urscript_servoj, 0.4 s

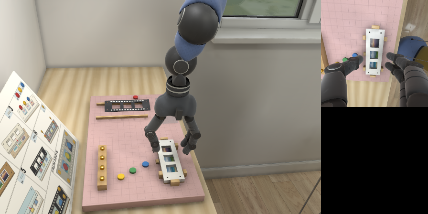R joints 121 16 -126 112 -55 17 -11, 684 -6 952, 1 0 -100, -97 -24 -1, 63, tips 0 -43 179, 15 42 181, -15 42 181. Torso joints 661. Camera 691 642 1502, 4 -84 -55, -99 -9 6
servoj([2.1108, 0.2744, -2.1964, 1.9593, -0.9597, 0.3042, -0.1943])
rq_move(150)
set_thumb([0.000, -0.043, 0.179])
set_index([0.015, 0.042, 0.181])
set_middle([-0.015, 0.042, 0.181])
set_torso([0.661])

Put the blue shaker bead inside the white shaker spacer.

rq_move(0)
set_thumb([0.000, -0.091, 0.177])
set_index([0.015, 0.090, 0.178])
set_middle([-0.015, 0.090, 0.178])
